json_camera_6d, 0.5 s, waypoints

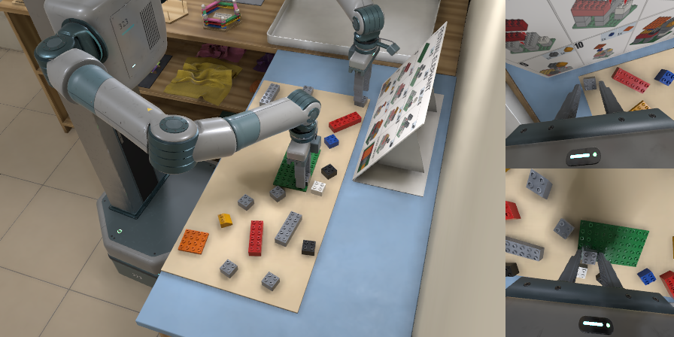R 139 23 1436, 8 65 75, 33 -73 59, 41. L 336 -235 1609, 9 65 76, -49 69 -54, 46. Camera 1142, -8 -65 -76
{"right": {"position": [0.139, 0.023, 1.436], "rotation": [-0.940, -0.200, 0.276, 0.330, -0.733, 0.595], "gripper": 0.041}, "left": {"position": [0.336, -0.235, 1.609], "rotation": [0.868, 0.324, -0.376, -0.489, 0.688, -0.536], "gripper": 0.046}}

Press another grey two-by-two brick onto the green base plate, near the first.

{"right": {"position": [0.138, 0.013, 1.424], "rotation": [-0.939, -0.202, 0.280, 0.334, -0.734, 0.591], "gripper": 0.038}, "left": {"position": [0.335, -0.235, 1.609], "rotation": [0.868, 0.324, -0.376, -0.489, 0.689, -0.535], "gripper": 0.046}}
